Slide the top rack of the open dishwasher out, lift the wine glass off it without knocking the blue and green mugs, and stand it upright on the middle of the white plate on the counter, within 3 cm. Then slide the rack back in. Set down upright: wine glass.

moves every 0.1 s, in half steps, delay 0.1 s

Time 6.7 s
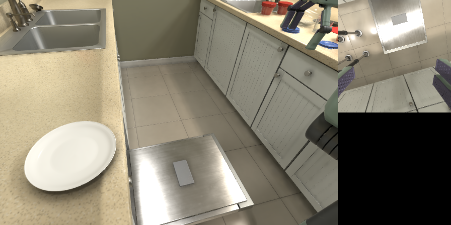C541 R594538381493599508502492600120e671526357

hold
R492508499497502501500e501492490
R481522500497506503493e501482477
R465540499494510504500e500482481
R448558498489516507491
R437572500487520508500
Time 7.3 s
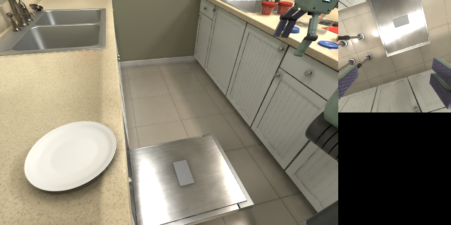C541 R586546381490599503510498599110e671523355

R433576499488520511493
R429578498488520511500e482522549
R427576497488520511493e476542572
R425578498486522510500e474546573
R425576498486522510494e469552574
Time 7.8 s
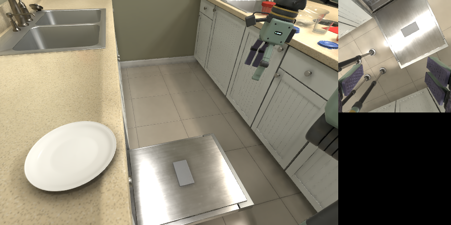C541 R569565381483598495526510596098e666527365

R425574498488520511500e468544563
R425574498488520511494
R425572498488522511500
R421572497488522511494
R421572497488520511500
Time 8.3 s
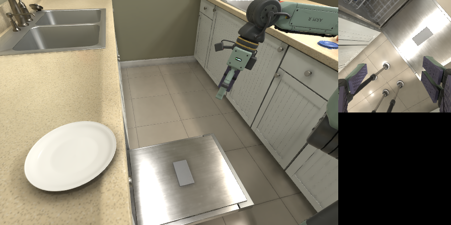C541 R547587380472595486545526586086e654536383

R421570497487520513495
R421568497487522513500
R418566498488522511496
R417566498488520511500
R415568497488522511496
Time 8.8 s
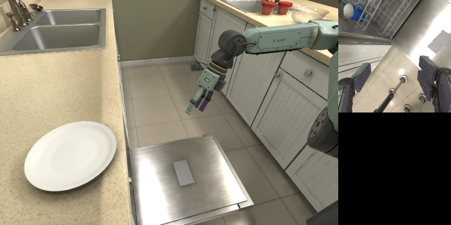C541 R528604379462590481556539573078e643540392

R415566497488522511500
R415564497488520511496
R415562497489520509500
R415560497489522509497e430544527
R410560498488522511500
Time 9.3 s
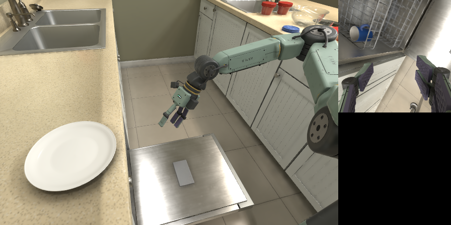C541 R503623378450584479565553554068e621552404

R410560498488520511497
R408558497488520511500
R411556496489522509500
R409556495489522509500
R408554497489520509496
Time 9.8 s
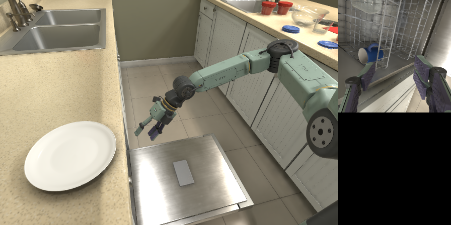C541 R478639377440577479569564535065e600566407

R410552498489520509500
R413550496491520510500
R429542498491516508500
R452528499494510506500
R471516499496506505500
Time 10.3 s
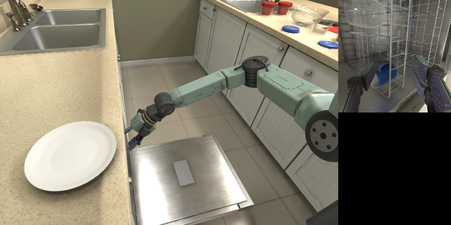C541 R459650376432571481568571519061e585579405

R487506500499504502500
hold
hold
R497502501500500500495
R489512501
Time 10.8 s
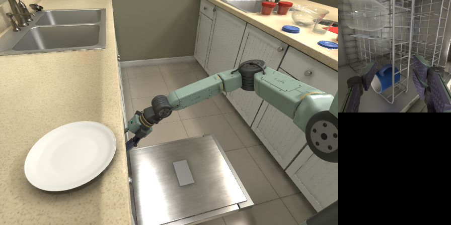C541 R457651376431570482568571518061e584581404

R479522499500500500489
R467534498
R457544496500502500494
R454546498e447524480
R457544496500502500494
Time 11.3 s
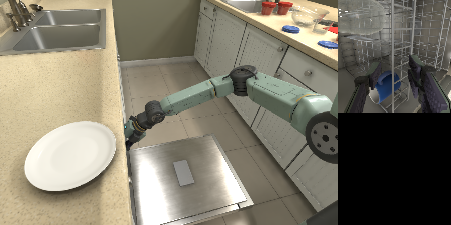C541 R448660376431570482568571517044e574587400

R463536496
R468530496502500501497
R474524496502500501500
R480520496
R491512497
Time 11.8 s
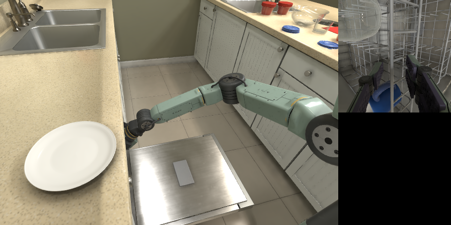C541 R440668374431570483568571517038e566592396

hold
hold
R500500500500500500462
hold
hold
hold
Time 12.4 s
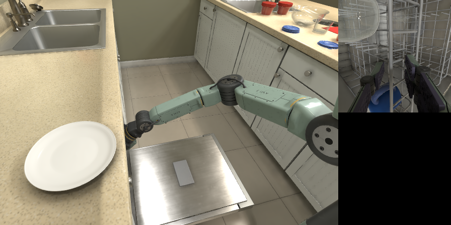C541 R440669374431570483568571517028e565592395

hold
hold
hold
hold
hold
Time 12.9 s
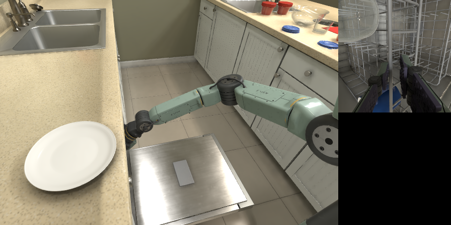C541 R440669374432571483569570517017e565591395

hold
hold
R509498503
R525498508
R542498512
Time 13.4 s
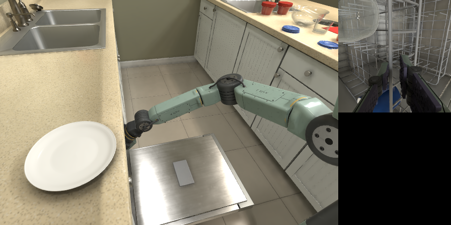C541 R441669375433572483570569518017e567591396

R554498514
R570498519e572498524
R584498521e585494524
R591498524e596494521
R593498525e596494517
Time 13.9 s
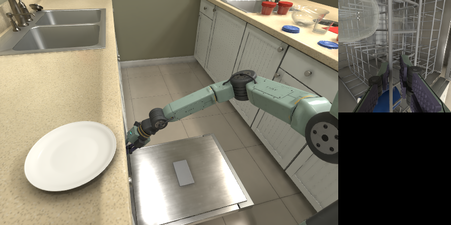C541 R460669379432572484570570518017e586589402

R595498525e597488513
R595498525e592484507
R595498525e594478504
R597498526e589474500
R595498525e585470497
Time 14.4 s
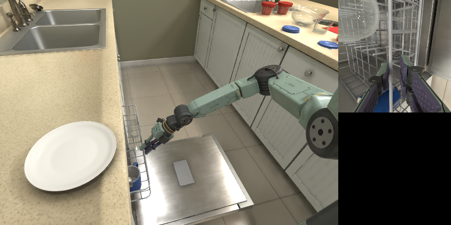C541 R485669386432572483569570518017e610584405

R597498524e587470491
R596498523e587476485
R595498525
R596498523
R596500523
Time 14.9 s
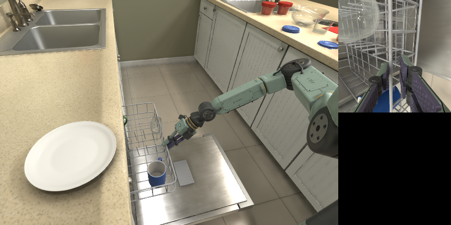C541 R509669392432572483569570518017e628578402

R591500524
R584500521
R570500517
R558500515
R541500509
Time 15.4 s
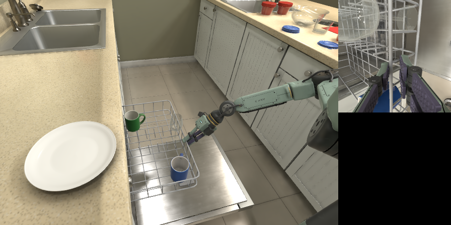C541 R534669398432572483569570517016e654581388

R529500508
R513500504
hold
R500500500
hold
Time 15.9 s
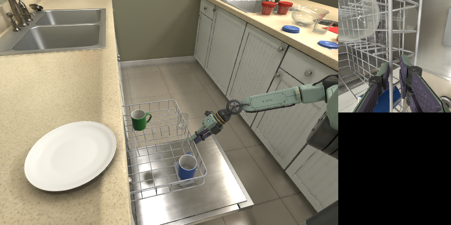C541 R540669399432572483570570518016e657582385

R500500500499500504522
hold
hold
hold
hold
hold
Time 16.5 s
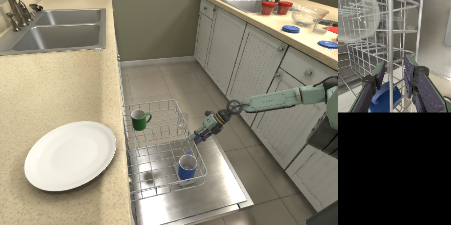C541 R539669399431571483569571517039e658583385

hold
hold
R511488504502500501504
R525472506506500500514
R539452511513496498500
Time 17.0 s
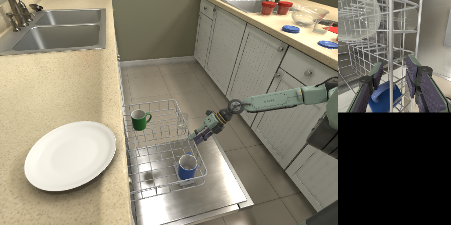C541 R542666400431571484568571519043e660581383

R544436513520494496519
R534432511525492496500e530432478
R520432511529490495511
R504438508534488494500
R494444504534488494513
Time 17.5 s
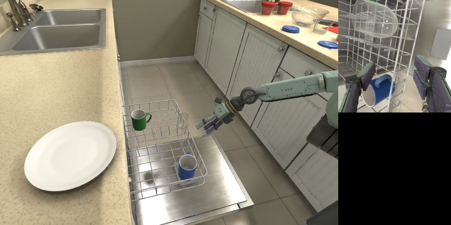C541 R549648403435576497569560541070e666560379

R488450504531490496500
R484456503533490496512
R485468501534490494500
R485472501534488494512
R485478506534490494500
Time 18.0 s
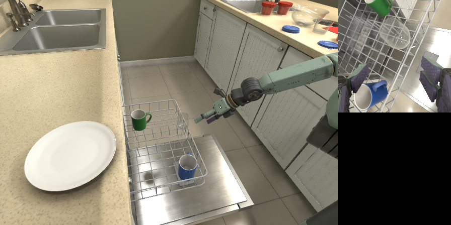C541 R546638404439577515566540563088e663549380

R485482506534490494513
R486488504533490496500
R486492504533490496513e503540503
R486496504534490494500
R486500504534490494510
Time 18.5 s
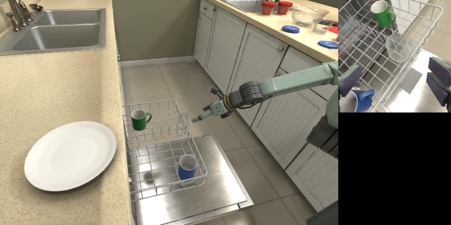C541 R542634405440573533560515578110e664560381

R488500504528492497500
R491500503522494497500
R496500501513496498500
R498500499
hold
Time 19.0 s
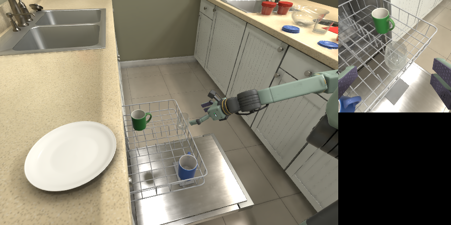C541 R540634405440568542557500582114e664567381

hold
R494514506
R485528512500500500497e487520515
R477542518
R473550523500500500495
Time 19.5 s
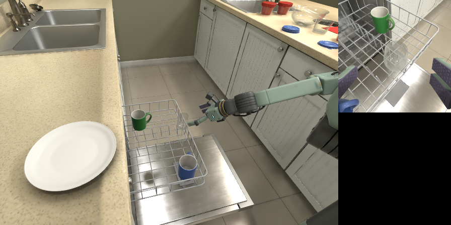C541 R538639407439568542556500583111e662569383

R471552524e473570510
R471552524500500500493e475574504
R472546522
R475540519500500500490
R475534517
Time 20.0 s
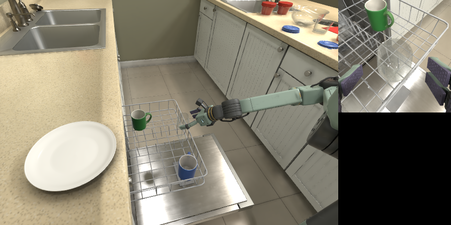C541 R529653414440568541556500583098e653587387

R478530516500500500491
R480526515
R484520511
R489510507
hold
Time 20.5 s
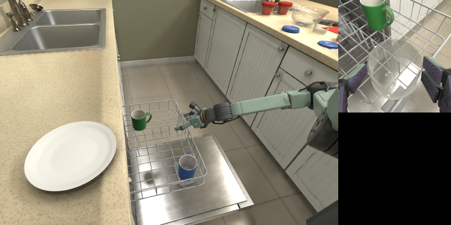C541 R524659417440568541556500583090e648592389

hold
R501500498500502500463
hold
R500500500500500500500
hold
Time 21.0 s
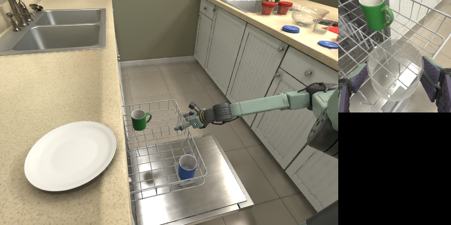C541 R524659417440568542557500582078e648593388

hold
hold
hold
hold
hold
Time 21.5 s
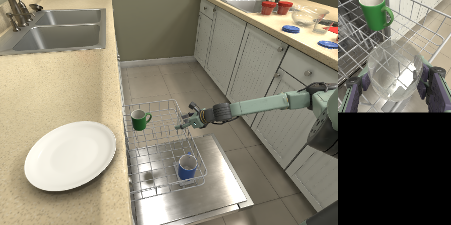C541 R524659417440568542557500582064e648593389

hold
hold
hold
R497488497
R492474493e497482509
R489460488e493472515
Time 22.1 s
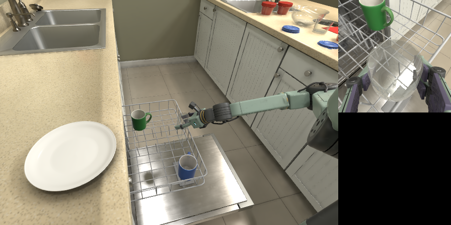C541 R524657417440568542557500582063e648591389

R486450485
R484438486
R485430489e488458517
R484424492e487450519
R483422494e485446518
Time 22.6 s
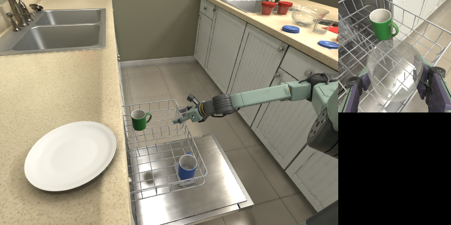C541 R520642413440568542557500582063e645581394

R487428496e491448514
R489438496e492458510
R491454497e496468507
R492468497
R496484499
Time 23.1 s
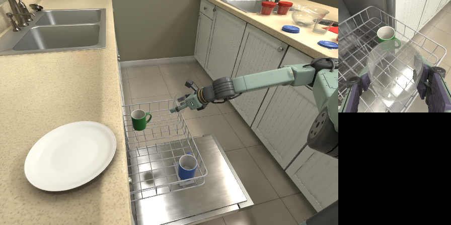C541 R517625412440568542557500582063e643570396

R498494499
hold
hold
R497484495500498500500
R494464487500496500500
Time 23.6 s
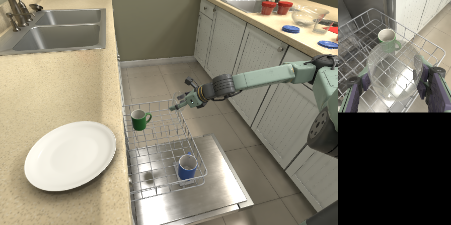C541 R516623412440568541556500583063e642569397

R490438478500494500500
R485420468500494500500e488440504
R483408463500492500500e489430503
R482406465500492500500e485432499
R482400465500490500500e487434496
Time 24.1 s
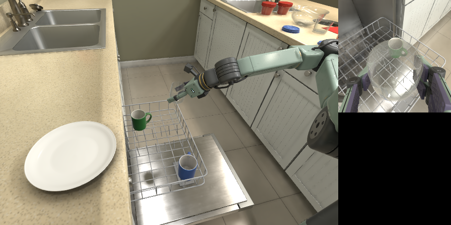C541 R513602404437568537551500586063e640554397

R483402463500492500500e487436494
R483402463500492500500e488438492
R482404465500492500500
R480402464499490502500
R479402461499490502500
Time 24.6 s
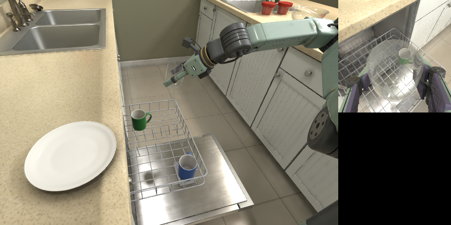C541 R508575393435568532544500590063e636538395

R476406458500490500500
R471410453500490500500e458474507
R464420444500490500500e442488517
R458428437499488502500e425498522
R449440432502486501500e415494520
